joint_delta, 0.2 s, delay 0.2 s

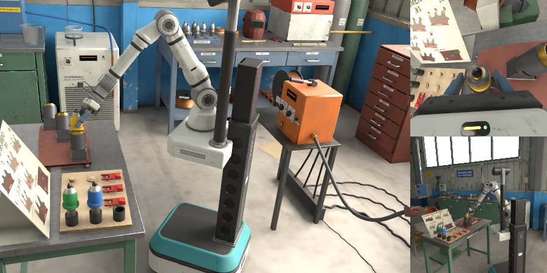R joints -37 25 117 -76 -20 -102, 499 417 177, 32 64 -70, 71 -65 -27, 70. Torso joints 486. Base. Camera -521 1813 999, 26 -85 -45, -94 -33 8

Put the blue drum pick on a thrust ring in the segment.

R508467530482496512500 B500500500
